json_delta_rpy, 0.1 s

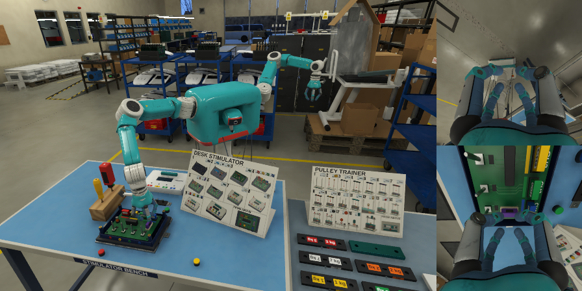R 375 -625 94, 0 4 -100, -1 100 4, 30, tips 0 -21 123, 22 0 123, 0 21 123, -22 0 123. L 155 621 324, 1 -1 -100, 76 65 0, 32, tips 0 23 123, 23 0 123, 0 -23 123, -23 0 123. Base. Camera 1183 -758 800, -76 46 -45, 53 85 -2

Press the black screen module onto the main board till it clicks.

{"right": {"position": {"x": 0.9, "y": 4.2, "z": 8.0}, "rotation": {"roll": 0.0, "pitch": 0.0, "yaw": 0.3}, "grip": 0.24, "thumb": {"thumb_x": 0.0, "thumb_y": -1.7, "thumb_z": 0.2}, "index": {"index_x": 2.0, "index_y": 0.0, "index_z": 0.5}, "middle": {"middle_x": 0.0, "middle_y": 2.1, "middle_z": 0.0}, "ring": {"ring_x": -1.9, "ring_y": 0.0, "ring_z": 0.6}}}
